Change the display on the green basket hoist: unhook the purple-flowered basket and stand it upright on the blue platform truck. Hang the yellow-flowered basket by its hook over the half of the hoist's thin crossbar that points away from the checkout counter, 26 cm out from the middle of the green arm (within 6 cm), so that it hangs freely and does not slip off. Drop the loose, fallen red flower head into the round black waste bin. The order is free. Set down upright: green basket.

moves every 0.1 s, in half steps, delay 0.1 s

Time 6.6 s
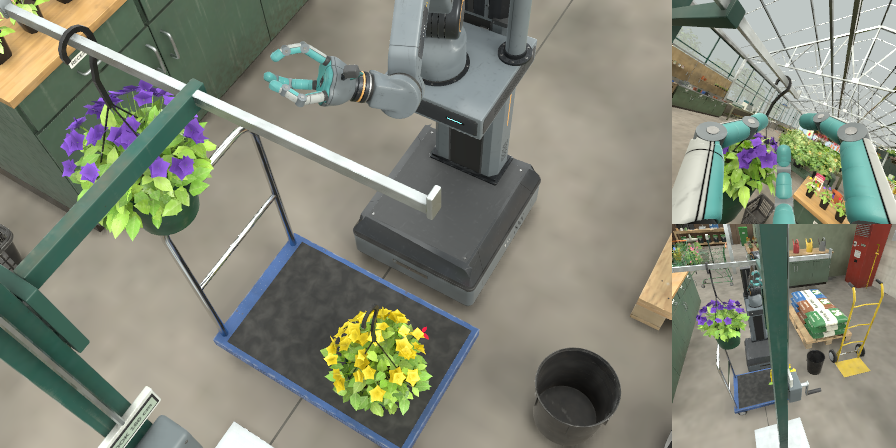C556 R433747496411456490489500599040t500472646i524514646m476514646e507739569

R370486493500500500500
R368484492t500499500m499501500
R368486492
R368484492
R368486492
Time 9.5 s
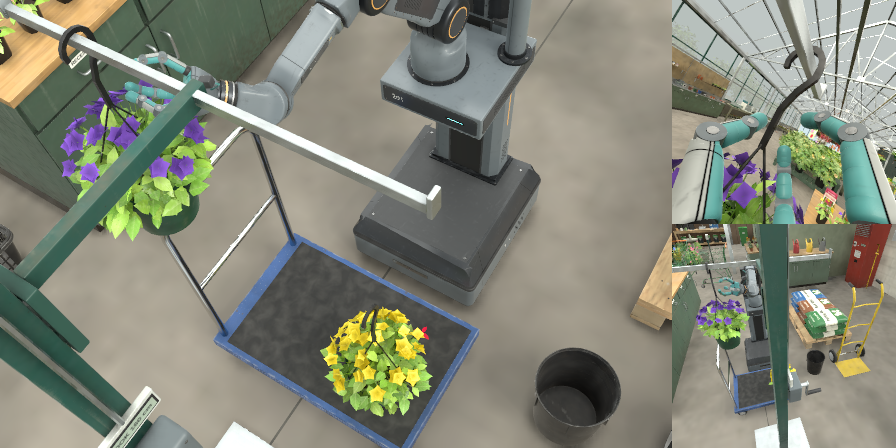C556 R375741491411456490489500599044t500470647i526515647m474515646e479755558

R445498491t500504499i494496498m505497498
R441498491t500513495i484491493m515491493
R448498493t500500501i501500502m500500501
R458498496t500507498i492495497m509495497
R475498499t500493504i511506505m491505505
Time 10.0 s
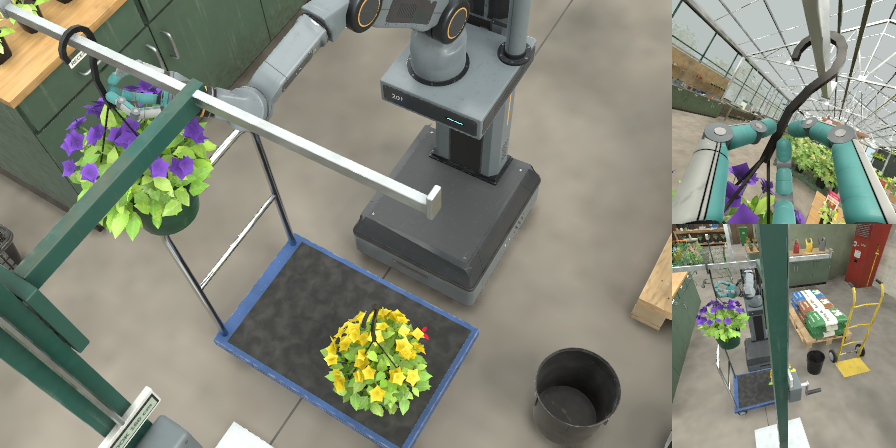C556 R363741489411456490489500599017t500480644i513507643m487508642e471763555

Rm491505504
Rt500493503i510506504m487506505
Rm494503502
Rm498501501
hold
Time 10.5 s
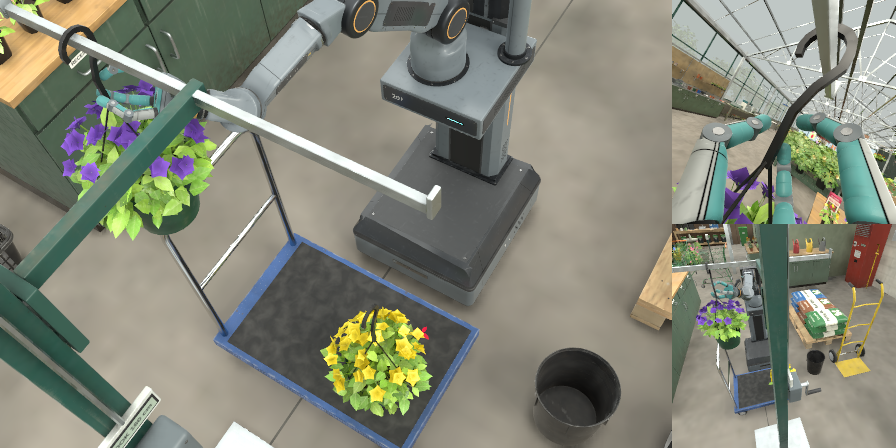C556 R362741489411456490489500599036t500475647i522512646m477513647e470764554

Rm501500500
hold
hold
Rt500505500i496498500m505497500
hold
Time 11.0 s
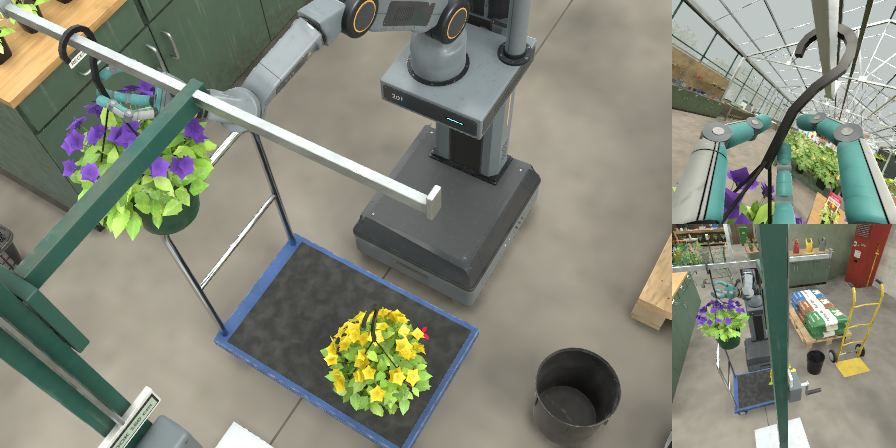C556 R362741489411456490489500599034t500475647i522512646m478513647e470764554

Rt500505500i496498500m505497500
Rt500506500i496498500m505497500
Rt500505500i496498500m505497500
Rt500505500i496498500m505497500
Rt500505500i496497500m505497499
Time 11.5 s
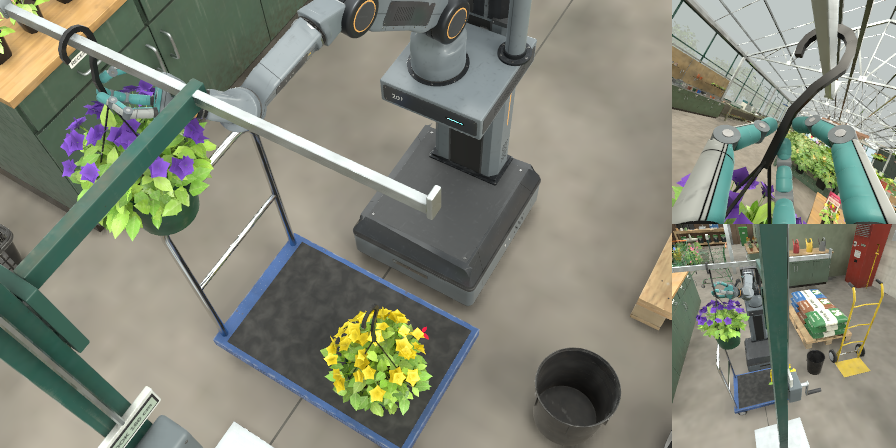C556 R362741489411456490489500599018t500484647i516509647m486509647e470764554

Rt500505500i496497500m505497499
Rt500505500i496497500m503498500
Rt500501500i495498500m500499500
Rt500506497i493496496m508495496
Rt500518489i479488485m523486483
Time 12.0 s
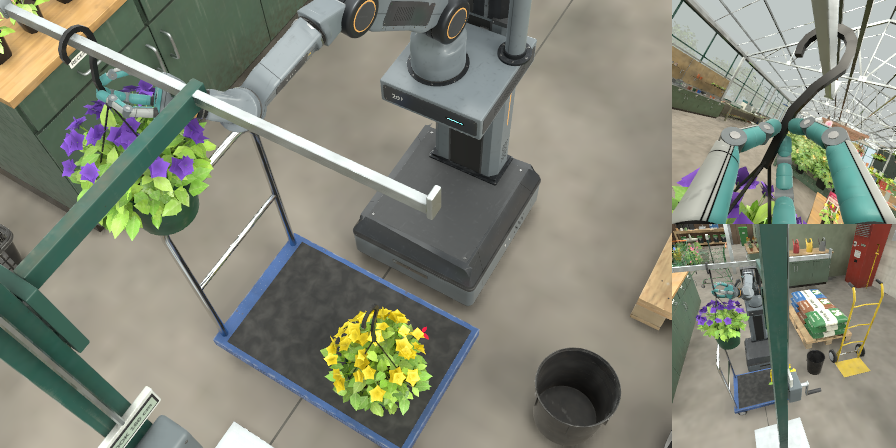C556 R362741489411456490489500599011t500487647i511507647m488507647e470764554

Rt500529480i469481471m534480469
Rt500531477i470480471m534478466
Ri474481475m530478470
Ri475480476m529478471
Rm528477471
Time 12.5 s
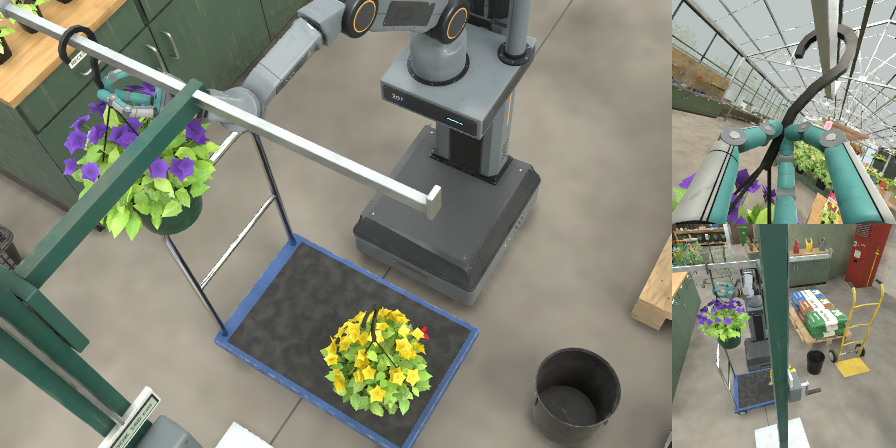C556 R362741489411456490489500599002t500490646i505506643m494507644e470764554

Rt500529479
hold
Ri476479477m528476471
hold
R502488501
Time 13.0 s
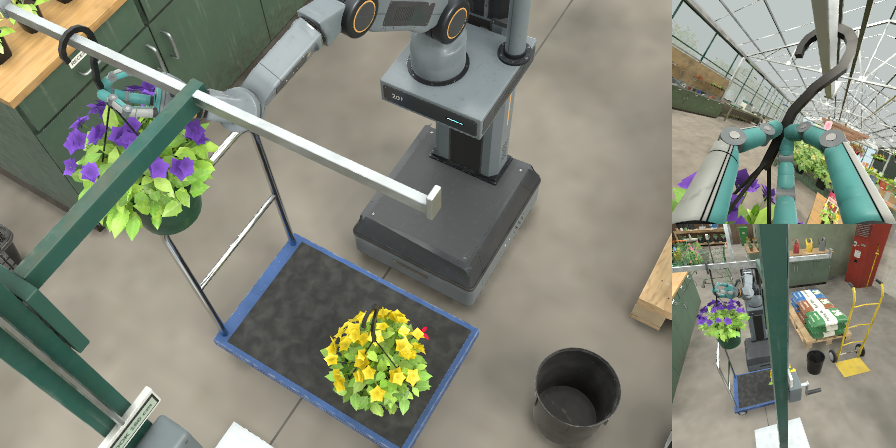C556 R362741489411456490489500599002t500489646i505505643m494506644e470764554

R502476501t500530478i477479477m527476471
R502462501
R504448505
R508438510i480479479
R511440513
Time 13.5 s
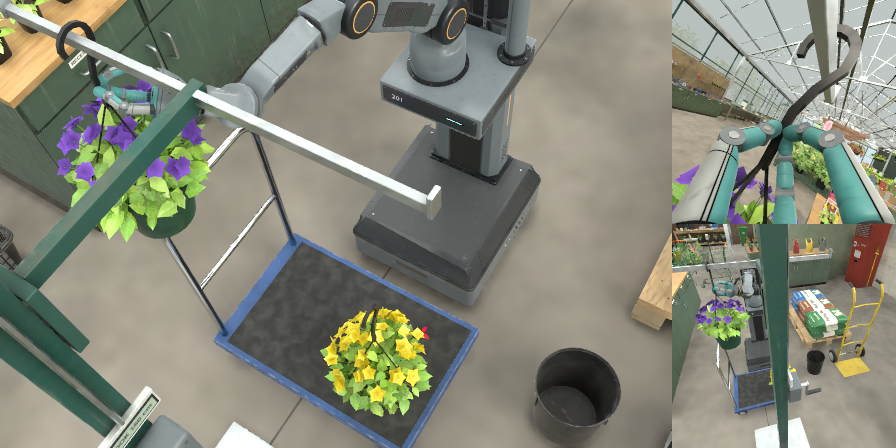C556 R362735489410457490489500599001t500489646i504505642m493505645e470764554

R513444517497500501500
R520452521t499531477i481479480
R529462529
R535472535
R539480537
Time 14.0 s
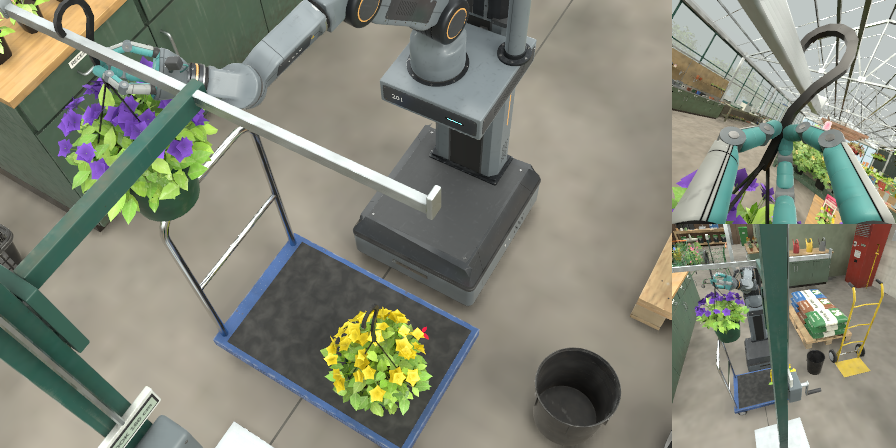C556 R366728493410457490489500599001t500489646i504505643m494506645e474757558

R542486539t499532477i482479482m527476471
R543490541
R541494540
R537500536t499532476i483479482
R531508530
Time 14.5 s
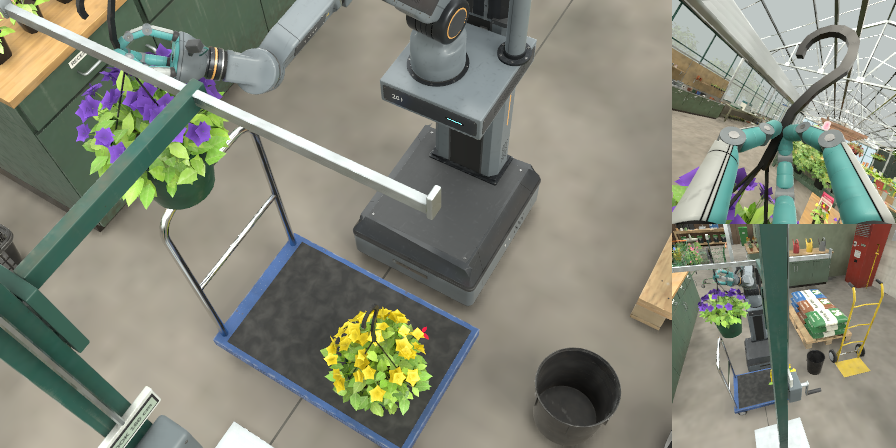C556 R375727500411456490489500599001t500489646i504505643m493506645e482748566

R523520520t499532476i484478483m526475471
R517530515
R515542511
R516552509
R517564510t499532475i485478483
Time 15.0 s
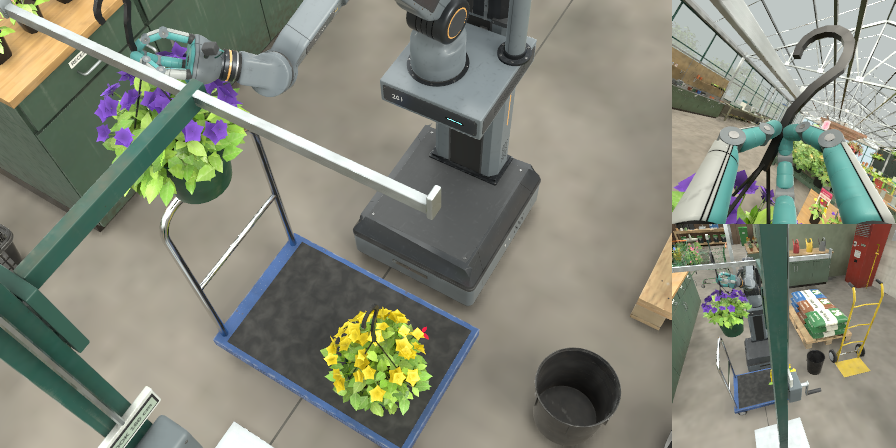C556 R379735503411456490489500599001t500489646i504505643m493505645e484746569

R519576511
R522588513t499533475i486478484
R526598515
R529610517t499533475i487478485
R530620515t499533475
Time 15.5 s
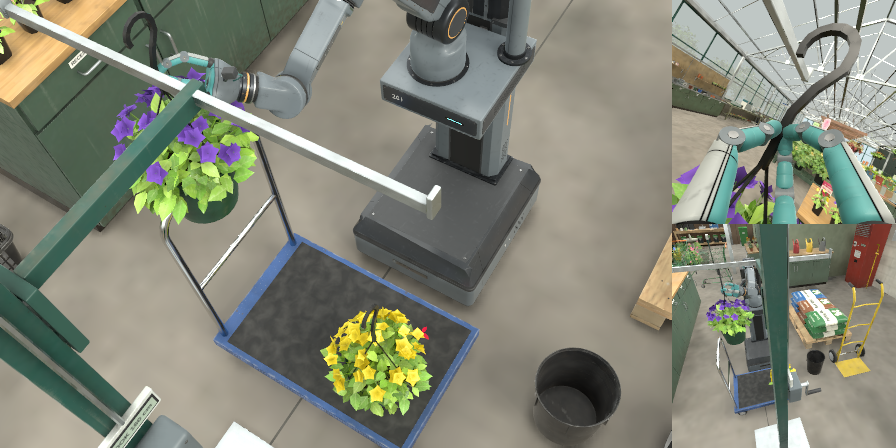C556 R383756505411456490489500599001t500489646i504505643m493505645e484747566

R530626515t499533475i488478486m525475472
R530628515t499533475m525474472
R528630516t499533475
R524630514t499533475i489478486
R521630512t499533475
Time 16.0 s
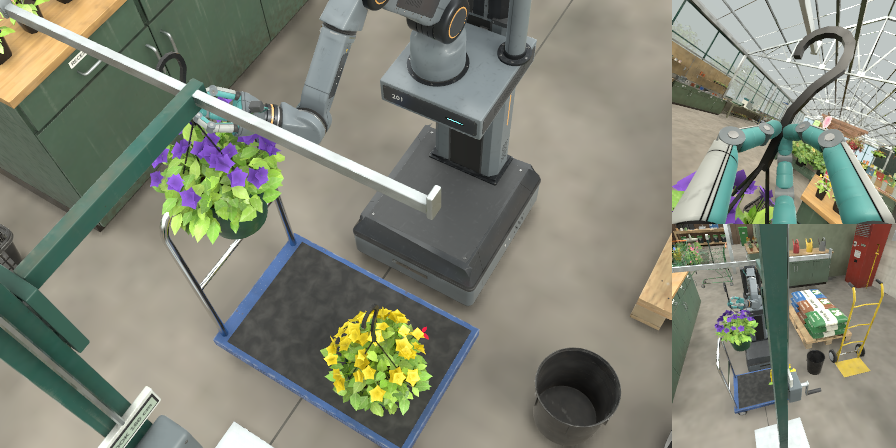C556 R390784508411456490488500599001t500488646i504505643m493505645e479755558

R519632511t499533475i490477487
R517632510t498533474m524474472
R516632509t498533474i491477487
R514632508t498534474
R510632506t498534474
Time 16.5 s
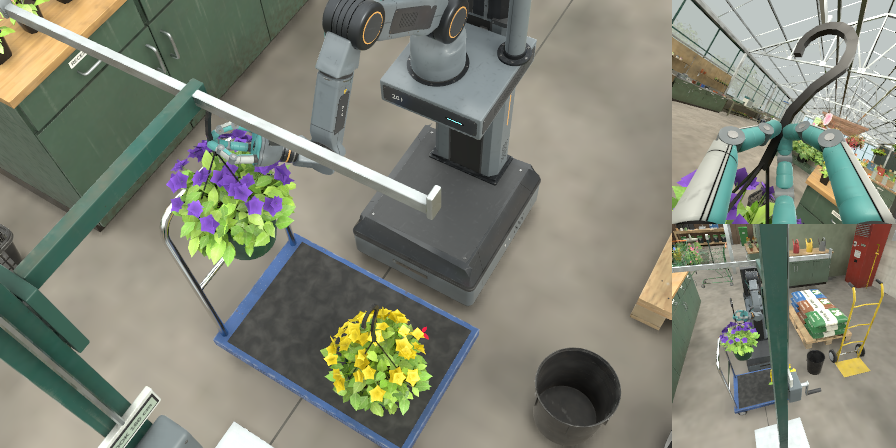C556 R393814510411457490489500599002t500488646i505504643m493505644e472771546

R507632504t498534474i491478488
R504632505t498534474m524473472
R502632504t498534474
R502632504t498534474i492478488
R501632503t498534474i492478489
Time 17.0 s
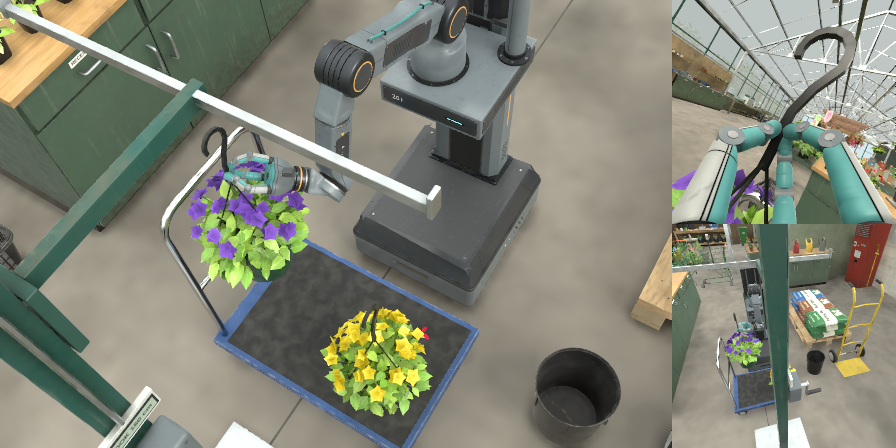C556 R394843510411456490489500599002t500488646i505504643m493505644e465795536

R501632503t498534474
R501626503t498534474
R501616503t498534474
R502604501t498534474
R501592503t498534474
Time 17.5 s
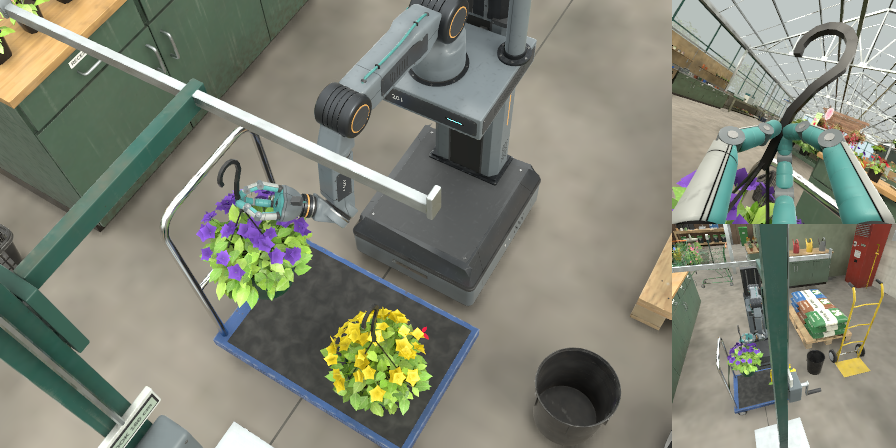C556 R394871510411456490489500599002t500488646i505504643m493505644e462822532

R501580503t498534474
R499570502t498534474
R499558502t498534473i493478489
R499546502t498534473
R501532503t498534473
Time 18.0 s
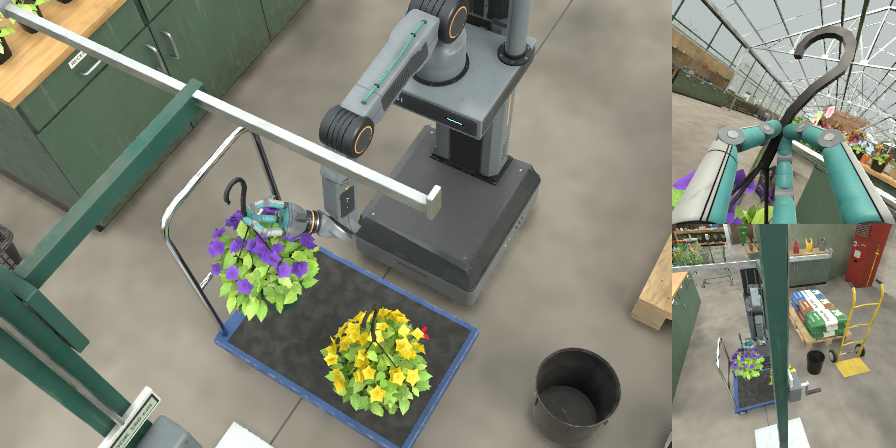C556 R394887510411456490489500599002t500488646i505504643m493505644e462838532

R502522501t498534473
R500510500t498534473
Rt498534473
Rt498534473
Rt498534473
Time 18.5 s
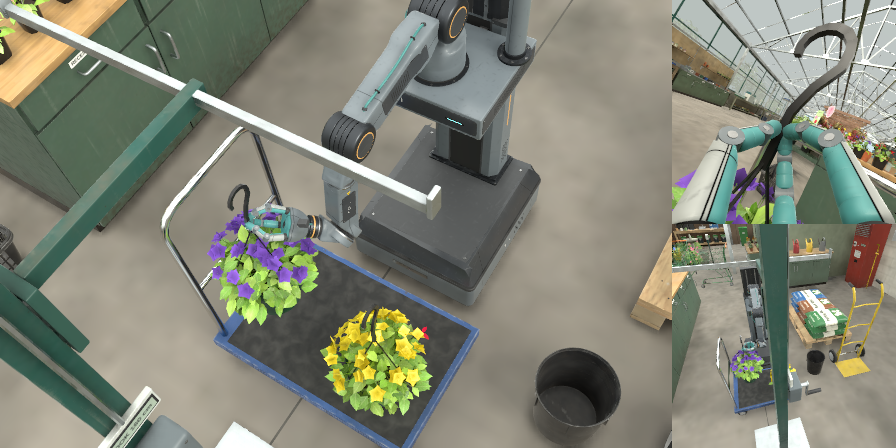C556 R394891510411456490489500599002t500488646i505504643m493505644e463842532

Rt498534473
Rt498534473
Rt498534473
Rt498534473
R501496503t498534473
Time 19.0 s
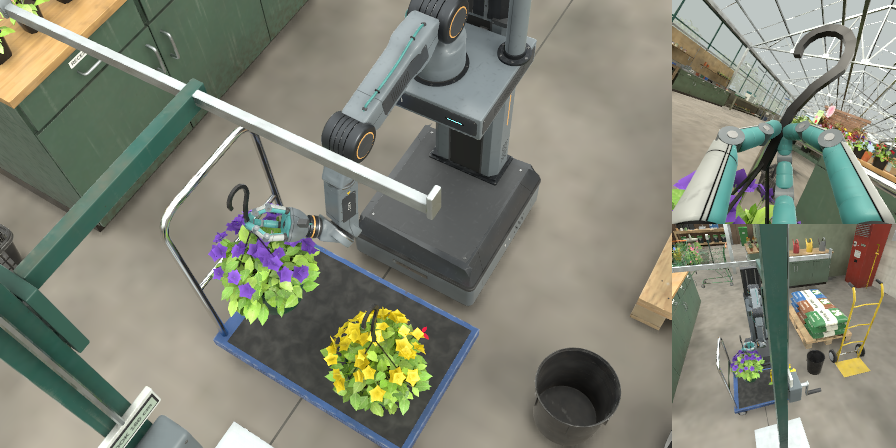C556 R394891510410457490489500599002t500488646i505504643m493505644e463842532

R501504503t498534473e497510501
R501516503t498535473i494478490e500520500
R499526502t498535473e498532499
R499534502t498535473e498540499
R499544502t498535473e498548499
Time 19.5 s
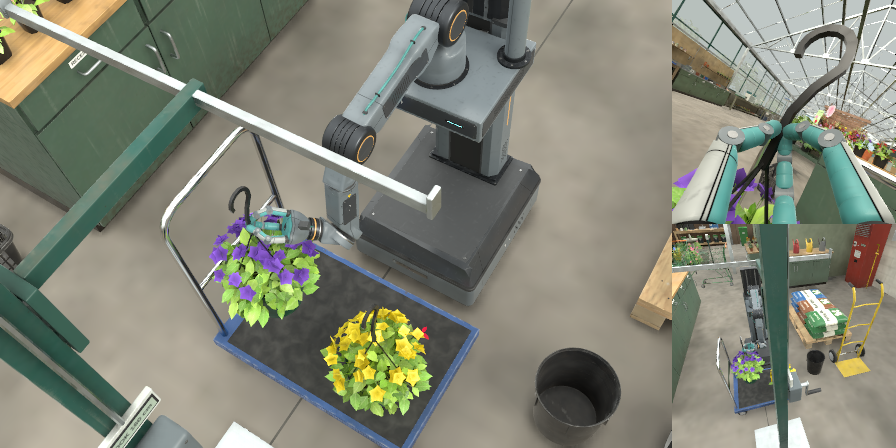C556 R394896510411456490489500599002t500488646i505504643m493505644e463847532

R499552502t498535473e500558500
R499558502t498535473e502562501
R500554500t498535473e502558501
R500548500t497535472e499554502
R500542500t497535472e500546500
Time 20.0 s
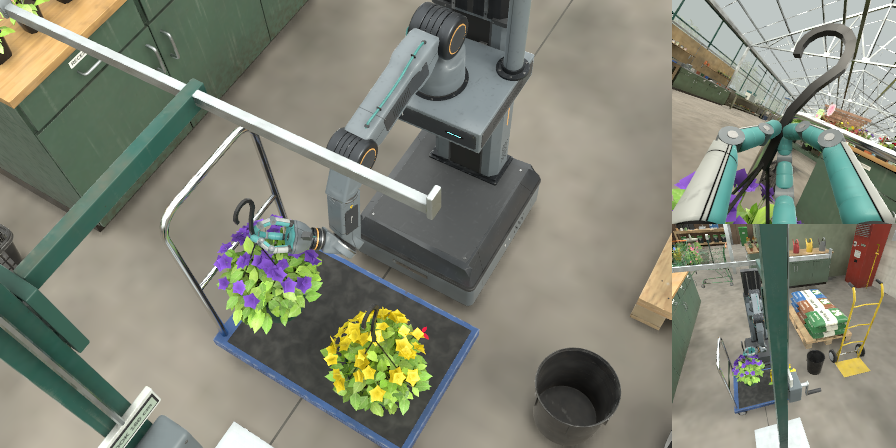C556 R394909510411456490489500599002t500488646i505504643m493505644e463860532

R501540503t497535472e497544501
R501542503t497535473e497546501
R501542503t497535473e497546501
R499542502t497535472e497546501
R499540502t497535472e498546499
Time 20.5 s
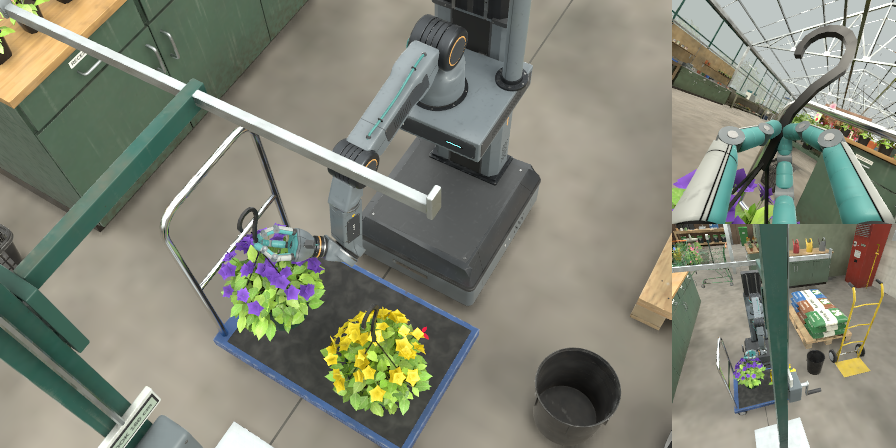C556 R395919510411456490489500599002t500488646i505504643m493505644e463870532

R499544502t497535473e497548501
R499544502t497535473e498548499
R499548502t497535472e500552500
R499544502t497535472e500550500
R500540500t497535472e500544500
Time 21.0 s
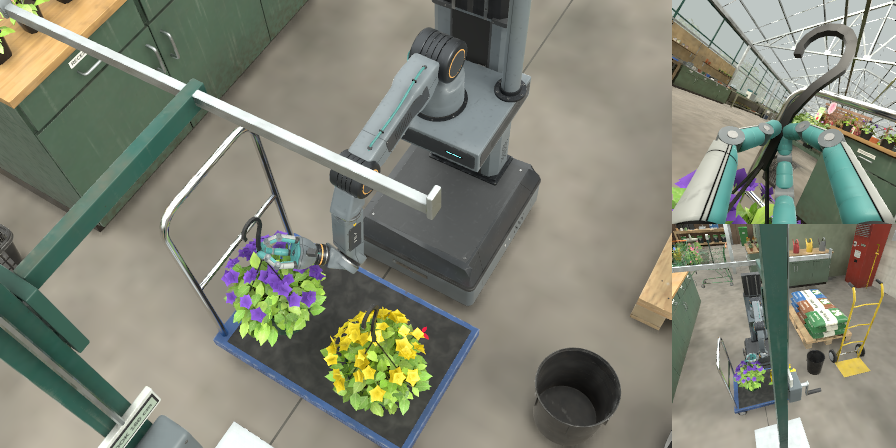C556 R394930510411456490489500599002t500488646i505504643m493505644e463882533

R500538500t497535472e498542499
R500542500t497535472e498546499
R499546502t497535472e498550499
R499550502t497535472e497554501
R499550502t497535472e497556501
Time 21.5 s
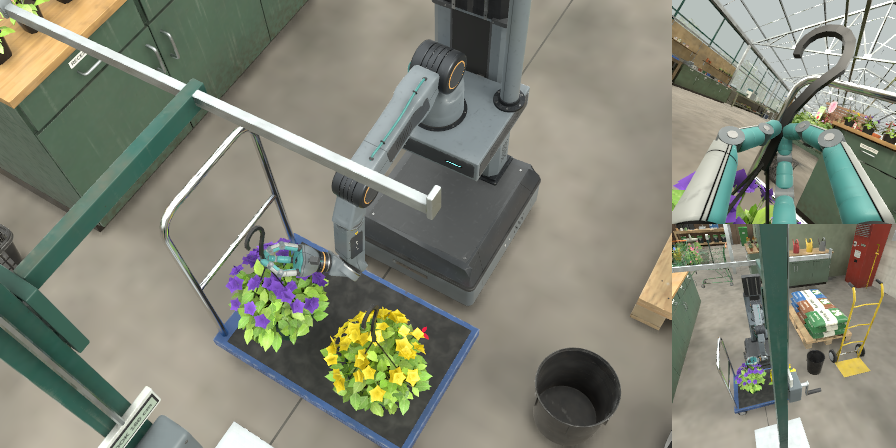C556 R394941510411456490489500599002t500488645i505504643m494505644e463892532

R499550502t497535472e497558501
R499550502t497535473e499554502
R499542502t497535472e500548500
R500534500t497535472e498540499
R500538500t497535472e498544499
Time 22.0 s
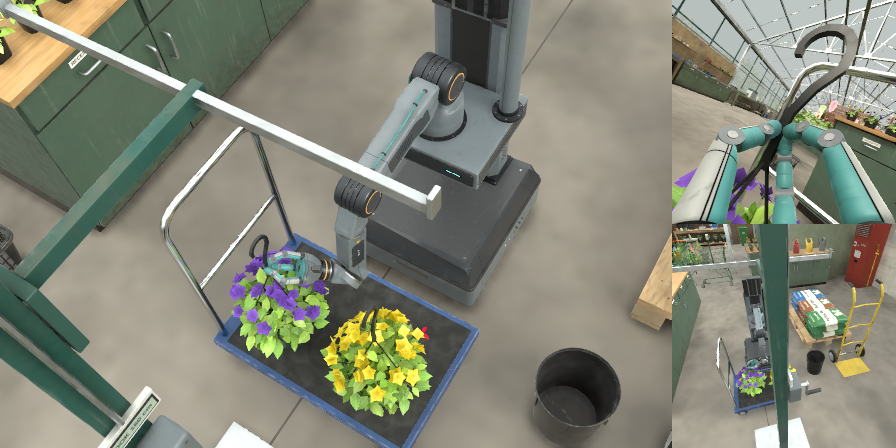C556 R394952510411456490489500599002t500488646i505504643m493505644e463904533

R500542500t497535472e498546499
R499544502t497535472e498548499
R499536502t497535472e498540499
R499528502t497535472e498532499
R499516502t497535473e498520499
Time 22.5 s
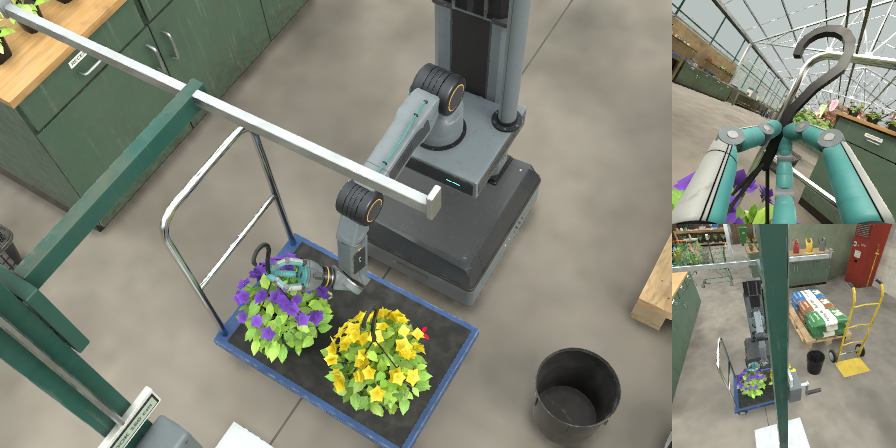C556 R395962510410457490489500599002t500488645i505504643m493505644e463913532

Rt497535473
Rt497535472
R500494500t497535472
Rt497535472
Rt497535472
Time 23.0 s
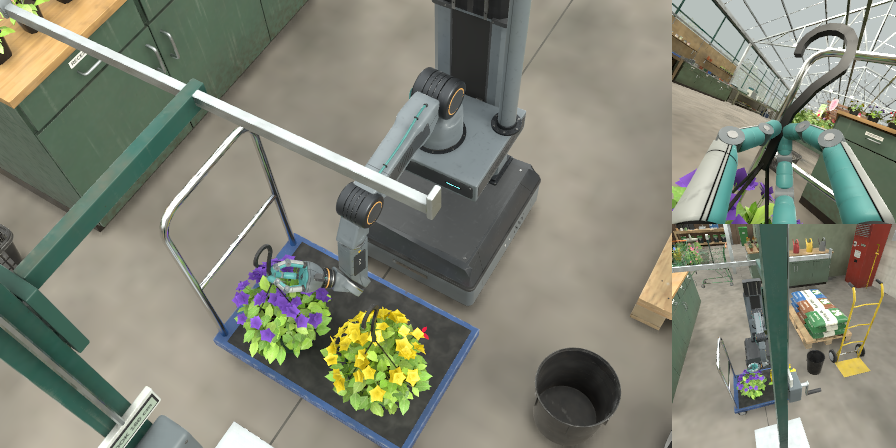C556 R395964510411456490489500599002t500488646i505504643m493505644e463915532

Rt497535472
Rt497535472
R499496502t497535472
R499500502t497535472
R499504502t497535473
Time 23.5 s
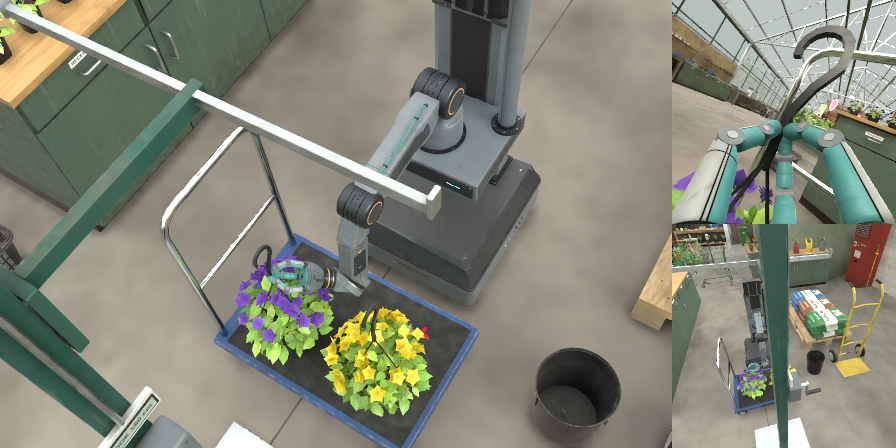C556 R395964510410457490489500599002t500488646i505504643m493505644e463915532

R497506501t497535473
R498506499t497535472
R499508502t497535472
R501512503t497535473i493478489
R499492502t497535473m523474473
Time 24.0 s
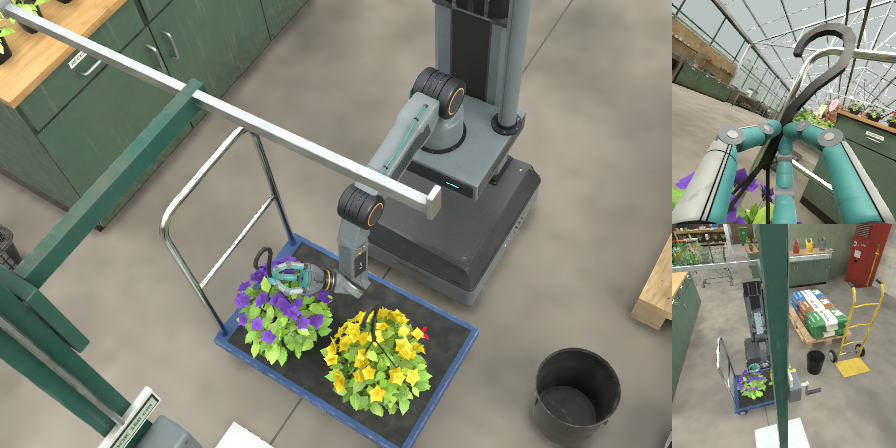C556 R395966509411456490489501599002t500488646i506504644m495504644e463918533

Rt498535472
Rt498535472m522474474
Rt498535472
Rt498535472
Rt498535472
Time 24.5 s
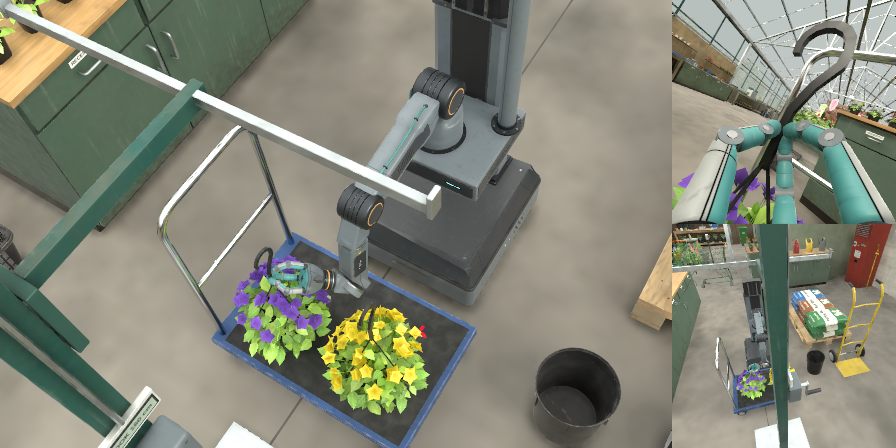C556 R394966510411456490489500599002t500488646i506504643m494505644e463917532

R502498501t498529480i492481490m520478479
Rt498516491i501490499m511483489
Rt499486505i528511509m482505506
Rt500449506i550526508m456522508
Rt500440503i561536503m439534503
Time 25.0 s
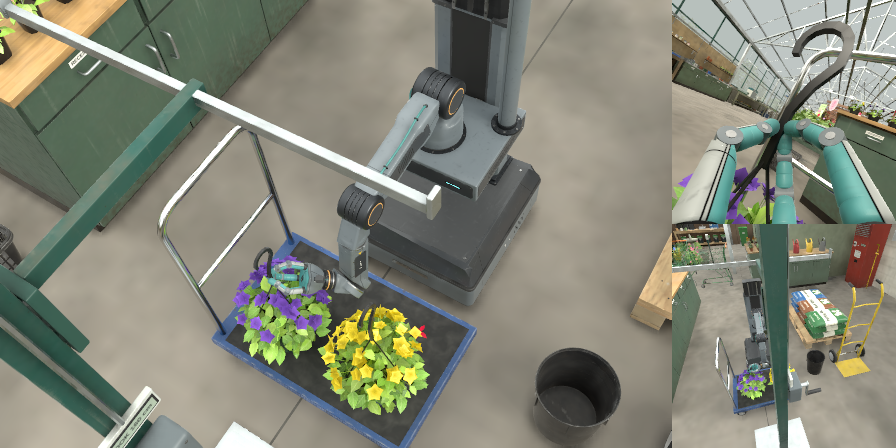C556 R395965509411456490489501599033t500474651i525511651m482508650e463917532

Ri543529496
Rt500472494i525517493m469520493
Rt500488496
Rt500492497i505503498
Rt500496498m497502499
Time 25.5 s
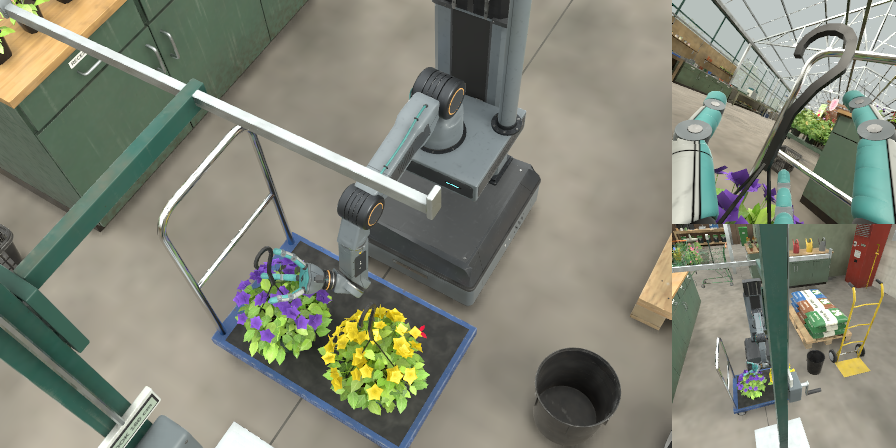C556 R395965510411456490489501599142t500420647i570540647m430540647e463917532

hold
R507496504t500507500i493496500m507496500
R529492506t500514500i489494500m511494500
R556488507
R587484509t500509499i491495499m509495499
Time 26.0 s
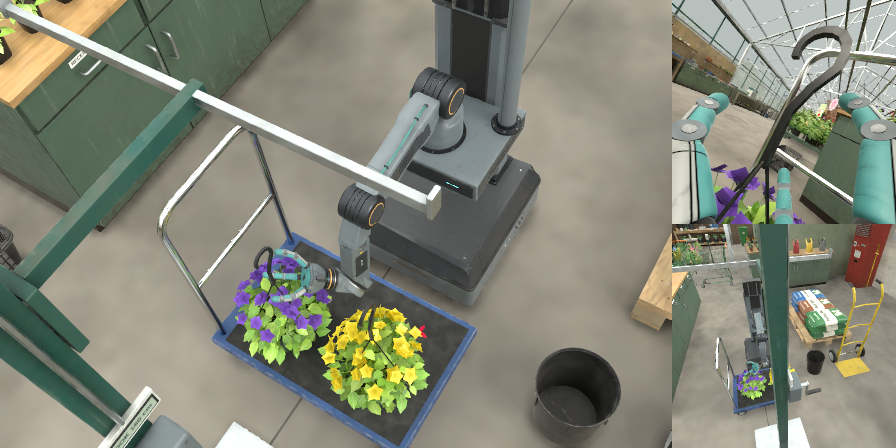C556 R399965510410457490489501599125t500430647i561535647m439535647e465915531

R604486512504498498500t500505500i491495500m509495500
R611498512513496489500t500504500i490494500m510494500
R603514510523494481500t500505500i490494500m510494500
R591530507530492476500t500506500i490494500m510494500
R579542507532490473500t500508500i490494500m510494500
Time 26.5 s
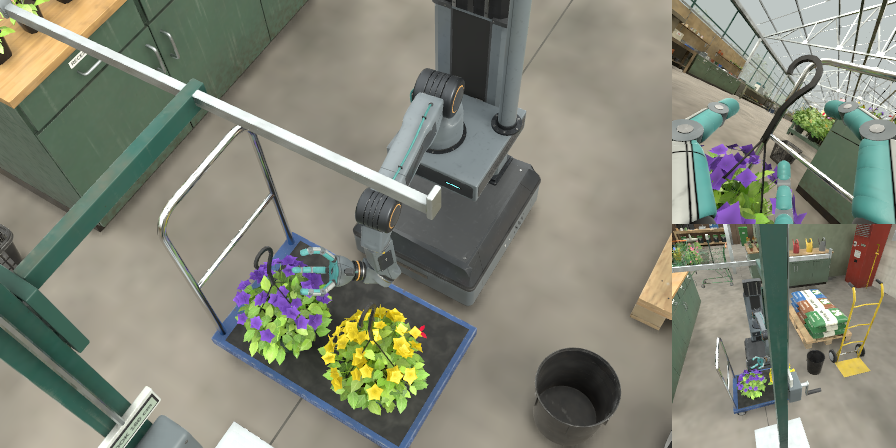C556 R420966512407467482485491598099t500438647i548528647m452528647e478909522

R573550506533488471500t500508500i490494499m510494499
R570556506534486469500t500509500i490494495m510494495
R570560506534486469500t500508500i489494491m510494491
R569562505534486466500t500508500i488493487m512493487
R569564505534486466500t500511496i489494490m510494490
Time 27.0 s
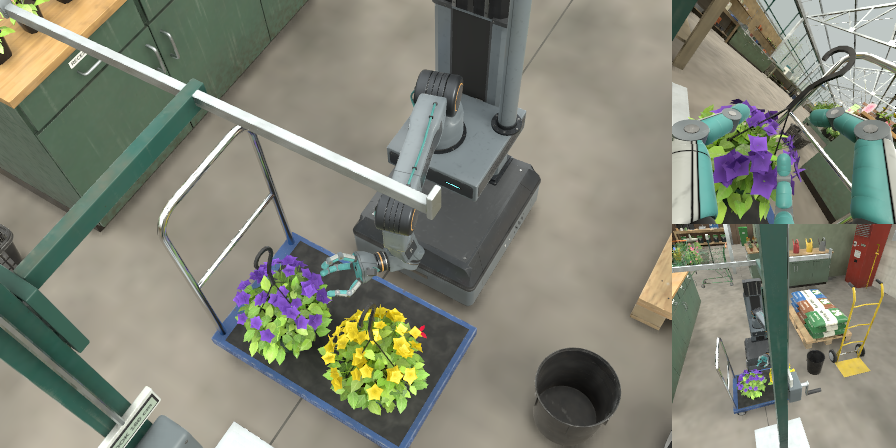C556 R435979513406493468471472591065t500451647i531518638m468518639e489906517

R569564505534484466500t500512492i492495494m509495494
R569566505533482468500t500512490i497498498m503498498
R569566505533482468500t500512489i497499499m503499499
R569566505534482466500t500510493
R569566505534482466500t500506498i498499499m502499499
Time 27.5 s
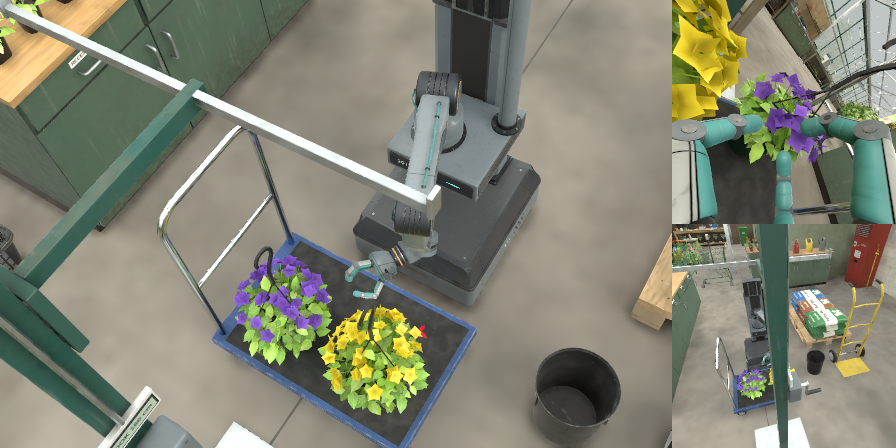C556 R450994513412524459452460578041t500470634i524514632m476514632e500905515

R570566504532482465500t500502502i490494495m510494495
R571566502531482467500t500495503i500500501m500499500
R571564498531480467500t500500498m499501501
R571564498532480465500t500503497i504502503m496502503
R570564495532480465500i502501501m498502501
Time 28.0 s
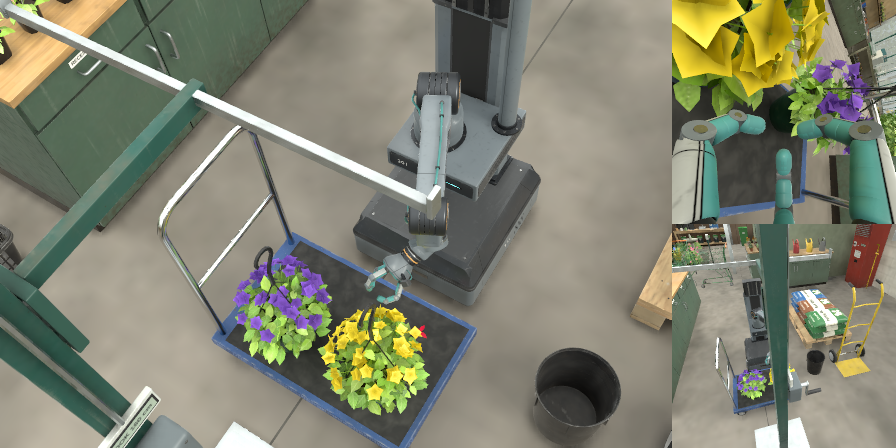C556 R465999514427553456433457560037t500471633i522513633m478513632e508903513

R571564493530480464500
R573562490529478466500
R573562490529478466500
R574560488529476466500
R573560487529476466500
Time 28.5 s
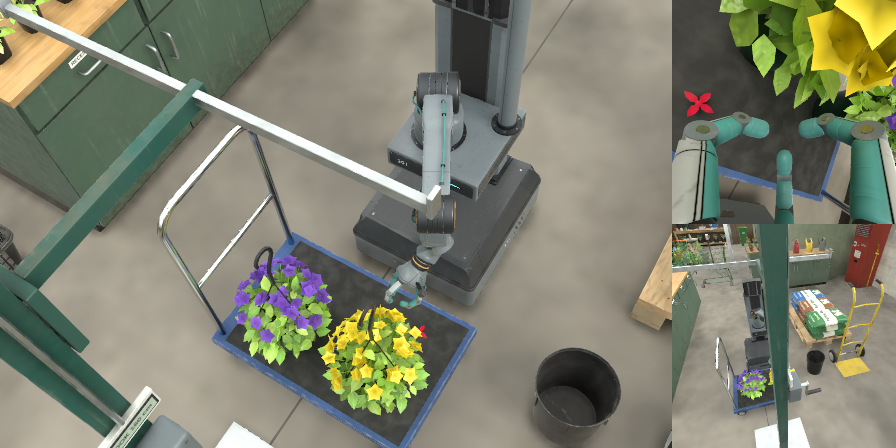C556 R482999512449577461416464540037t500474632i522513633m477513632e512901513

R573558487529476466500
R571556486529478466500
R567550488526478467500
R560544489524480470500
R546534492519484476500
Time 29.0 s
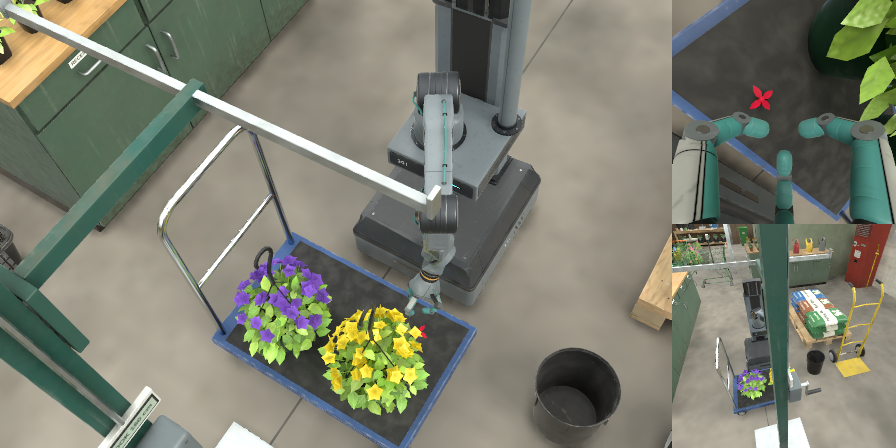C556 R497999509474592472404479519037t500474632i522513633m477514632e513901513

R532522493512490484500
R516512496506494490500
R507504500
hold
hold
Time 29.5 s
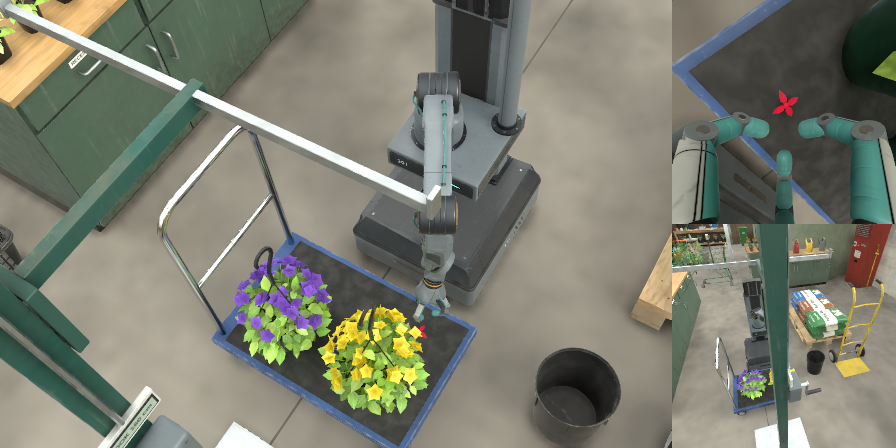C556 R502999509482596476402485513037t500474632i522513633m477513632e512902513

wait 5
R498498499
hold
hold
hold
R495518493
R488540486
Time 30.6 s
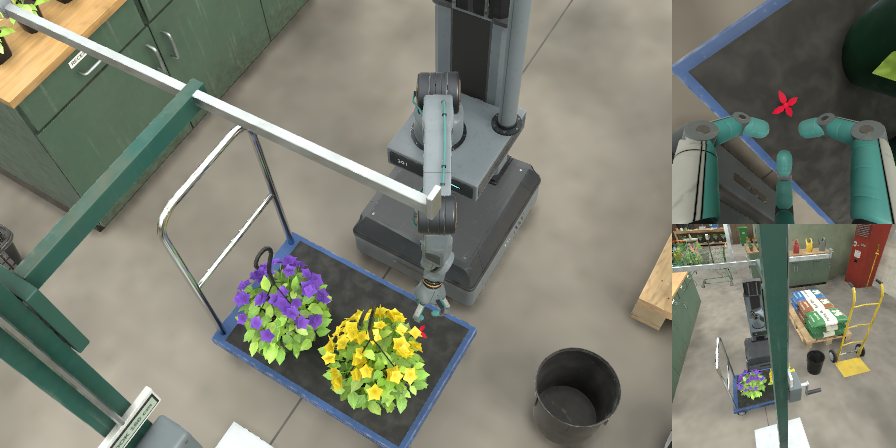C556 R502999508483596476402485513037t500474632i522513633m477513632e512903513

R479568476
R476580474
R477582475
R482574480
R489560487
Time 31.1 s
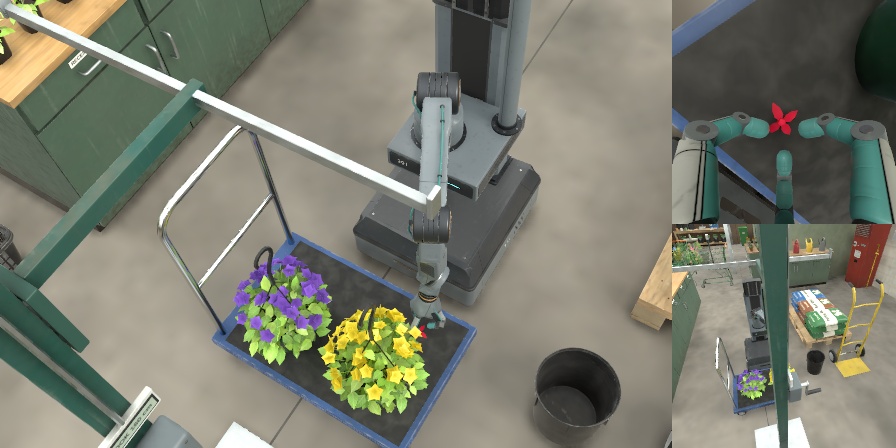C556 R497999503483596477402485513037t500474632i522513633m477513632e508918515

R492544493
R497524498
hold
hold
hold
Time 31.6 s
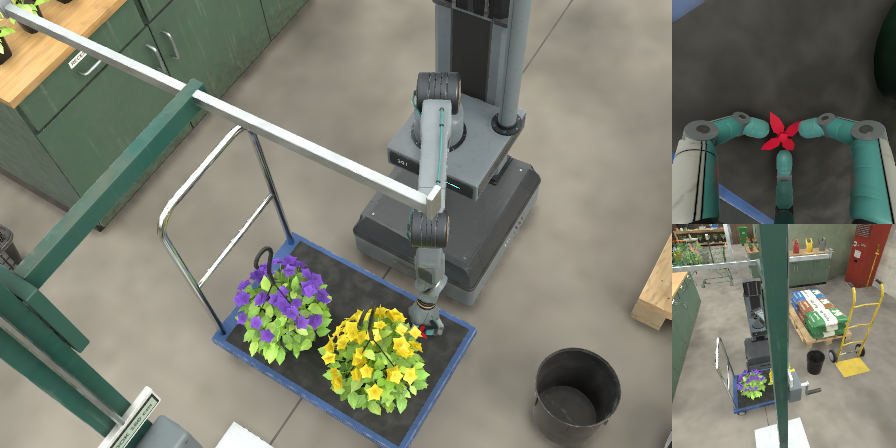C556 R496999502483596476402485513037t500474632i522513633m477513632e507924516

R500500500t500505500i495497500m504497500
R500502500
hold
R500502500t500503500i495497499m504498500
Rt500503500i495497499m504498500
R500502500i496497500m504498500
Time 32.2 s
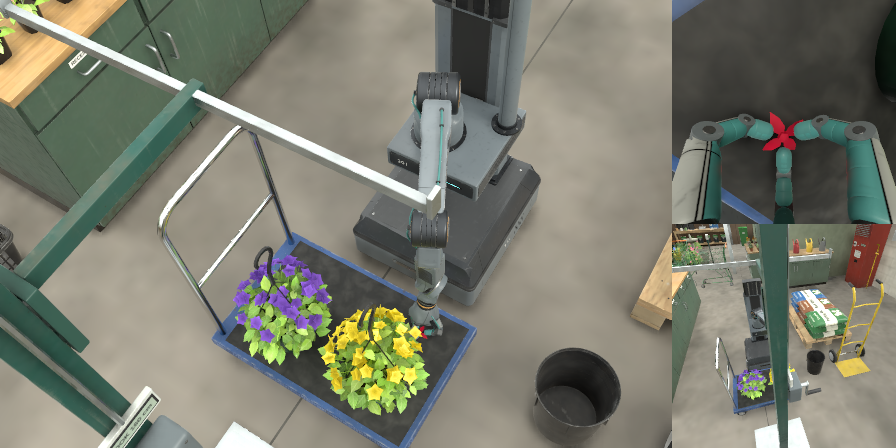C556 R496999502483596476402485513024t500479632i517510633m482510632e507924516

Rt500503500i496498500m504498500
R499502502t500498500i500500501m499500500
Rt500500499i497498498m502499498
Rt500502498i495497497m504498497
hold
Rm504498499
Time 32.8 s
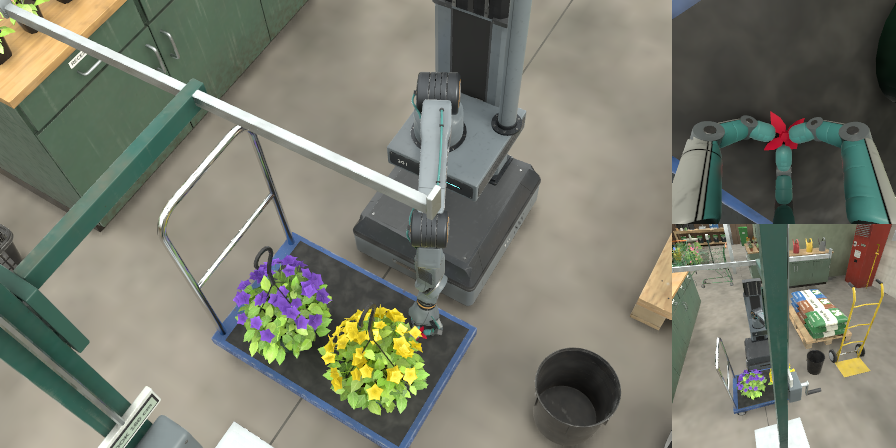C556 R496999502483596476402485513016t500482631i512507630m486507631e507925516

hold
Rt500501500
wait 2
R501484503
R502464508
R502436513t500502500i497499499
R503418518t500501500m501500500
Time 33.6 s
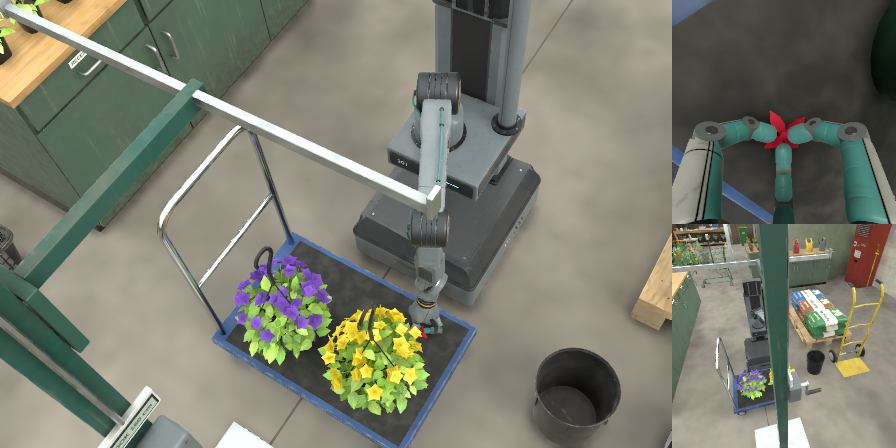C556 R497999503483596476402485513014t500483631i512506631m487507631e507920515

R504418516
R504432514t500502500i497498499m502500500
R502458508i496498498m503500499
hold
Rm502500499
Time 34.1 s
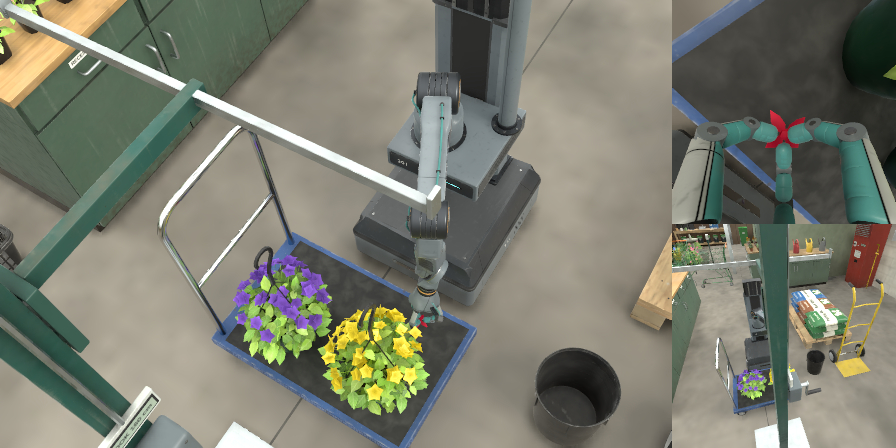C556 R497999506483596476402485513014t500483632i512507632m488507631e507908513

hold
hold
R518494490
R539488477
R568482459497498501500
R587476447495498501500i496497497
